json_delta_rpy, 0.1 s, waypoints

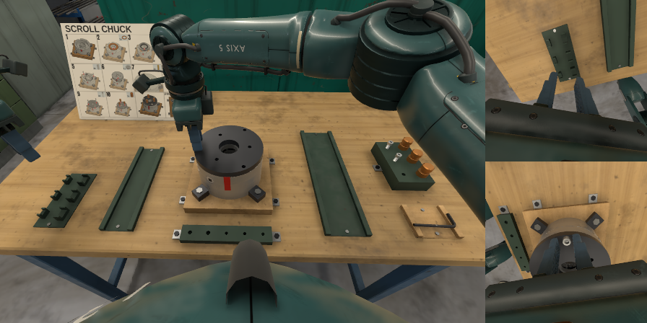R 478 115 1002, 0 0 -100, 99 14 0, 23. L 409 443 1027, 1 0 -100, -49 -87 -1, 29. Base. Head 2 47. Camera 109 2 1331, 68 2 -73, 3 -100 0

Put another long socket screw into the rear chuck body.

{"right": {"position": {"x": 0.6, "y": -1.2, "z": 10.5}, "rotation": {"roll": -0.1, "pitch": 0.1, "yaw": 0.6}}, "left": {"position": {"x": -0.1, "y": 0.0, "z": 0.0}, "rotation": {"roll": 0.0, "pitch": -0.1, "yaw": 0.7}}, "base": {"forward": -0.2, "left": 0.4, "turn_left": 0.0}, "head": {"pan": 0.6, "tilt": 0.0}}
